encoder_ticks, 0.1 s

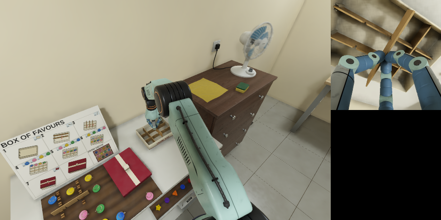R joints 16 61 60 -1 59 -104, 604 -184 71, -9 -2 -100, 1 100 -2, 0, tips 0 -10 146, 6 3 146, -5 4 146. Torso joints 318. Base. Camera 36 159 779, 61 -46 -65, -60 -80 0
2228,2741,2734,2033,2724,861,0,0,-10,146,6,3,146,-5,4,146,318,0,0,2048

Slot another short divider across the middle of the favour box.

2231,2728,2777,2042,2667,854,4,0,3,139,-11,-6,133,12,-7,133,318,0,0,2048
